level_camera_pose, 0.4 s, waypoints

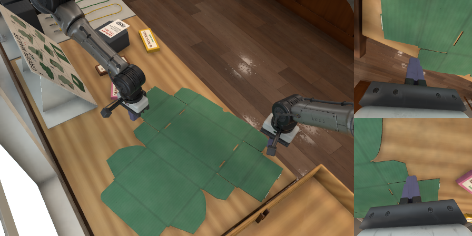R -129 805 610, 0 100 0, -77 0 64, 0. L 332 805 503, 0 100 0, -77 0 63, 0. Base. Camera 858, 2 80 60, 100 -2 0
R468701402500600500423500564000 L583701376500600500423500563000 B500500500

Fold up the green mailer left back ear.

R467709403500600500423500564000 L583709376
